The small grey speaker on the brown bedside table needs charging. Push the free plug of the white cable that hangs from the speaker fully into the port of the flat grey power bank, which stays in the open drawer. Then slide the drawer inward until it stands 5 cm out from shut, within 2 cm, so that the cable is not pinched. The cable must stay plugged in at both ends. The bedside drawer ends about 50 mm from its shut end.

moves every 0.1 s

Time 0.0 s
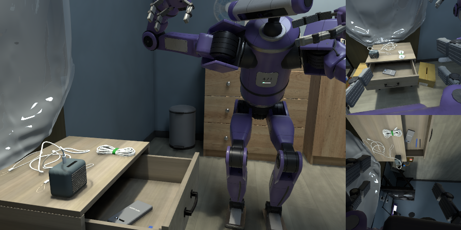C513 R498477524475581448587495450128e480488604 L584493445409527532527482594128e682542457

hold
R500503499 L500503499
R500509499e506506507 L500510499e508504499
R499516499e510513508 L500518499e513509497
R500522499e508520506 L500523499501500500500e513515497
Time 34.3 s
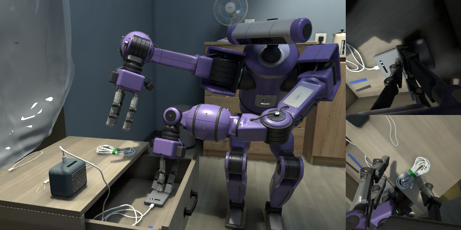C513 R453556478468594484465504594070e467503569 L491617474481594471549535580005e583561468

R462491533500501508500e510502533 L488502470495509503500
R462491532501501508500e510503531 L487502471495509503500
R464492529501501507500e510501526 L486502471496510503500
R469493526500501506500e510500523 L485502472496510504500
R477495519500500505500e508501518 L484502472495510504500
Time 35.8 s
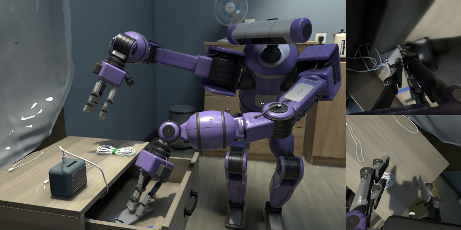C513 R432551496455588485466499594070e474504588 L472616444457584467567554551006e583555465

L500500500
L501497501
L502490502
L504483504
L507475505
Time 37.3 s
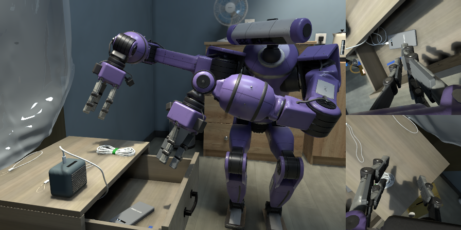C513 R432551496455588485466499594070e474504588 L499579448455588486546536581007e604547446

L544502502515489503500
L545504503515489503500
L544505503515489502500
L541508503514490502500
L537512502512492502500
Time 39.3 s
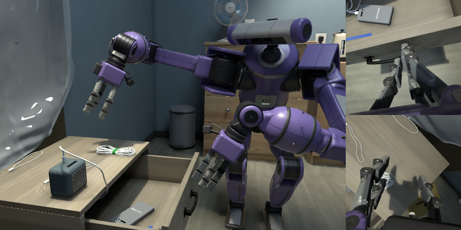C513 R432551496455588485466499594070e474504588 L525600451450587503522509597007e637571446

L474500506
L469500507
L467500508
L466500508
L466500508
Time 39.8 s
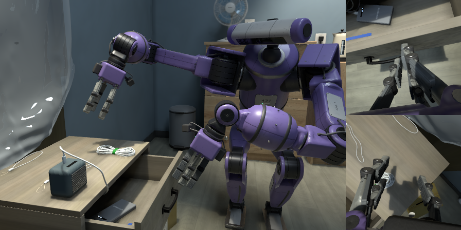C513 R432551496455588485466499594070e474504588 L508600455451587503522509597007e621569448

L467500508
L467500508
L469500507
L472500507
L478500505
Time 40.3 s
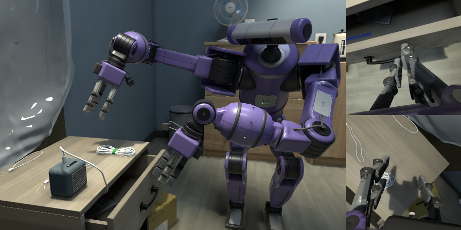C513 R432551496455588485466499594070e474504588 L493600459451587503522509597007e606566453

L482500504
L488500503
L492500502
hold
hold
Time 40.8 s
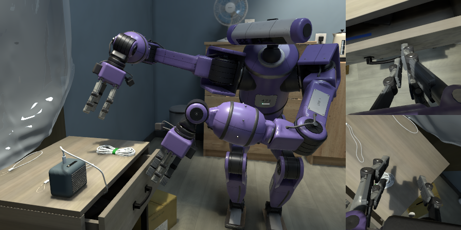C513 R432551496455588485466499594070e474504588 L489600460450587503522509597007e601564455

L498499500
hold
hold
L502499500
L507498498e507505499
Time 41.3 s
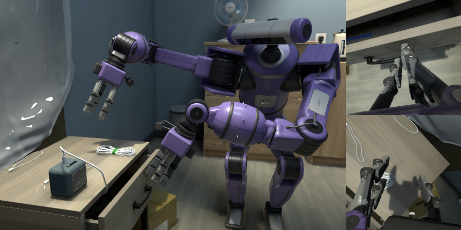C513 R432551496455588485466499594070e474504588 L489599460450587503522509597007e602564455

L516496496
L522492494500500500533
L528485493
L532479492501500500500
L534473492
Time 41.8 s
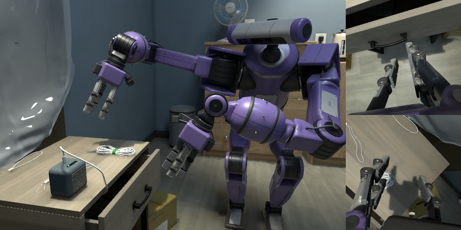C513 R432551496455588485466499594070e474504588 L503591456450586503521509597033e613565449

L533469492
L529469492
L525473493
L518481496
L510489498
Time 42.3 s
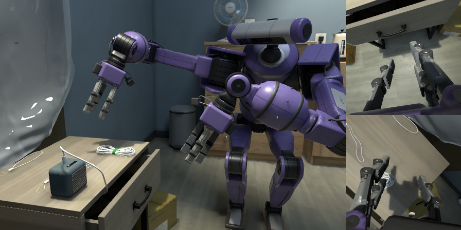C513 R432551496455588485466499594070e474504588 L517578453450586504522509597040e623561443

L504495499
hold
hold
L500500500
hold
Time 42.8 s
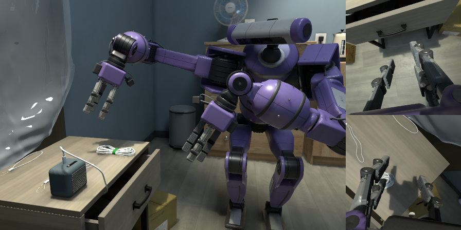C513 R432551496455588485466499594070e474504588 L517577453450586504522508597040e624560443

hold
hold
hold
hold
hold
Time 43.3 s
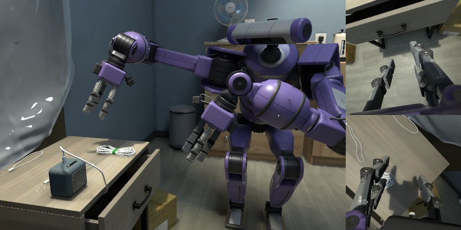C513 R432551496455588485466499594070e474504588 L517577453450586504522508597040e624560443

hold
hold
hold
hold
hold
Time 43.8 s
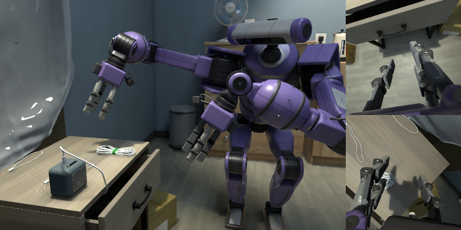C513 R432551496455588485466499594070e474504588 L517577453450586504522508597040e624560443

hold
hold
hold
hold
hold
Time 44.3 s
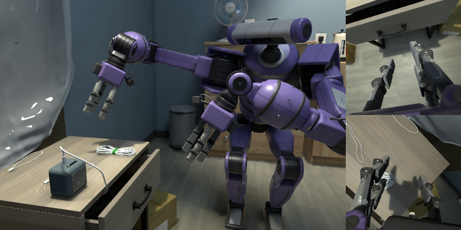C513 R432551496455588485466499594070e474504588 L517577453450586504522508597040e624560443

done
